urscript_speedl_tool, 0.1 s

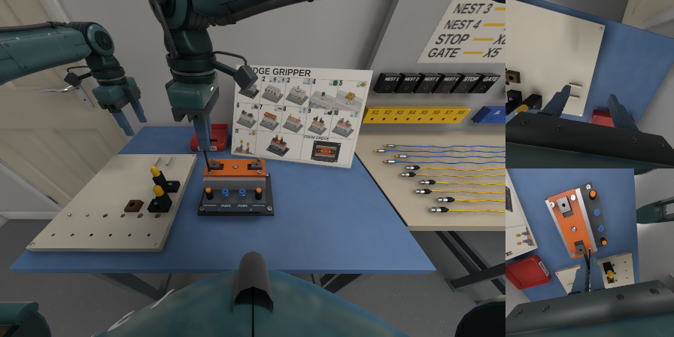R -97 197 291, -6 100 1, -6 0 -100, 4. L -359 255 470, 0 100 1, 0 -1 100, 69. Base. Head 0 43. Camera 1244, 0 68 73, 100 0 0

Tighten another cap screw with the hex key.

speedl(in_tool([-0.001, -0.002, -0.010, 0.00, 0.00, -0.39]), a=5) # right
rq_move(255) # right
speedl(in_tool([0.000, 0.000, 0.000, 0.00, 0.00, 0.00]), a=5) # left
rq_move(96) # left
set_base([0.000, 0.000, 0.00])
set_head([0.00, 0.00])
